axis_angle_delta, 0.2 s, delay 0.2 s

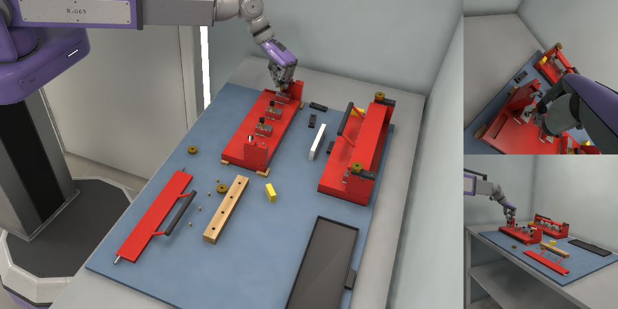R 681 365 102, 2 -18 -98, 100 6 1, 0, tips 16 41 121, 16 63 122, 7 32 70, -8 29 64, -17 31 56. Base. Camera 1029 -627 820, -33 64 -69, 89 46 0

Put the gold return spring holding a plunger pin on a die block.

position: 0.0 0.0 -0.7; thumb: 0.1 0.7 -0.3; index: 0.1 -0.7 -0.2; middle: 0.0 0.0 0.0; ring: 0.0 0.0 -0.1; little: 0.1 0.0 0.1
